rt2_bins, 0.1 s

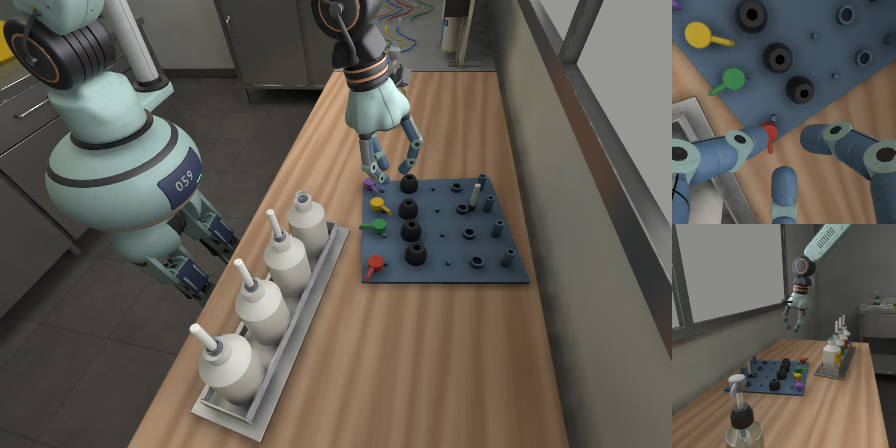R 595 -61 207, 22 -2 -98, 60 -79 15, 25, tips 0 -21 147, 18 10 147, -18 10 147. Base. Camera 642 -504 556, -23 64 -73, 97 23 -10

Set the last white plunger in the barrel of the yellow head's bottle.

0 142 139 122 128 127 129 208 128 128 128 128 128 128 128 128 128 128 128 128
